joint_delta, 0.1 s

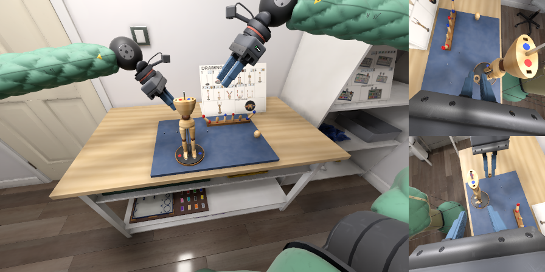R joints 138 68 -112 128 -48 65 -26, 548 -212 339, 7 57 -82, 99 -13 -1, 48. L joints 101 37 -87 113 -62 64 -31, 640 -59 228, -15 -55 -82, -97 26 0, 15. Torso joints 458. Camera 142 -27 487, 73 -22 -65, -29 -96 0

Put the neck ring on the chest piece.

L528496535496553539486485
